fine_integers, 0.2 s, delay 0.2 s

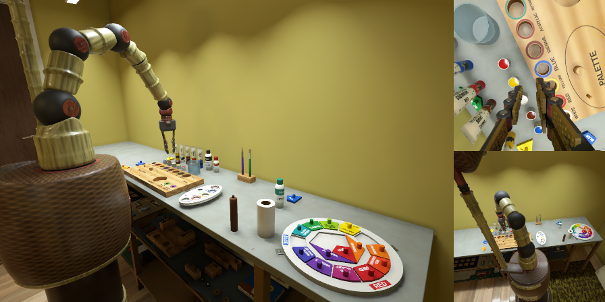R 517 374 134, 1 -2 -100, -98 21 -1, 24. Base. Camera 67 -910 446, 54 80 -25, 82 -57 -3
51678,37388,13396,19703,-24393,256,2416,0,0,0

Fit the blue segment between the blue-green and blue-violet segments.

46707,48097,13393,21824,-22474,117,2417,-7,25,3
